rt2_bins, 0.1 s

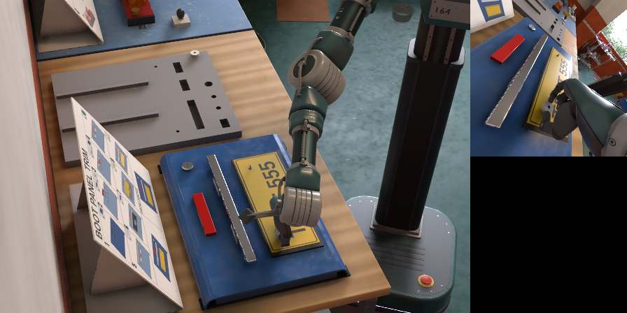R 566 -276 50, -2 5 -100, -92 -40 0, 10, tips 18 29 107, 19 64 108, 6 45 63, -10 43 56, -22 42 51. Base. Camera 1623 -112 1271, -71 -18 -68, -26 97 1

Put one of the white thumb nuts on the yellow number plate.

0 128 128 128 128 128 148 221 128 127 128 128 128 128 128 128 128 128 128 128 128 128 128 128 128 128
